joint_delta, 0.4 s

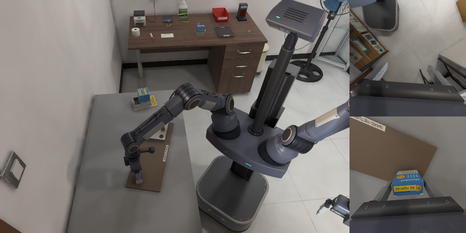R joints -6 50 -40 68 12 63 12, 570 -370 908, 0 0 -100, 60 80 0, 85. L joints 21 4 0 90 -19 79 -18, 376 422 1088, 0 0 -100, 0 100 0, 110. Torso joints 508. Base. Camera 936 130 1930, -55 -40 -73, -59 81 0

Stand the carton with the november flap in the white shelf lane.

R500500500500500500500481 B500500500
